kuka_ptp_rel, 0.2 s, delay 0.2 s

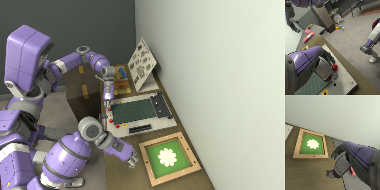R joints 124 64 -65 109 63 -97 60, 553 -323 190, 0 0 -100, 91 -41 0, 47, tips 15 16 124, 21 78 125, 4 78 126, -12 79 122. L joints 123 56 -89 113 113 -61 -44, 446 107 55, 0 0 -100, 7 100 0, 33, tips 15 -23 124, 24 -70 125, 6 -70 125, -10 -41 65. Torso joints 290. Base. Camera 595 -591 822, 8 70 -71, 99 -11 0

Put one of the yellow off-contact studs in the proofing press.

R: PTP_REL {A1 -0.20, A2 0.07, A3 -0.09, A4 0.09, A5 -0.08, A6 0.18, A7 0.09}
R: GRIP(47.1)
L: PTP_REL {A1 -0.35, A2 6.41, A3 0.35, A4 2.56, A5 -2.59, A6 1.24, A7 5.10}
L: GRIP(31.8)
SET_torso({t1 1.4})
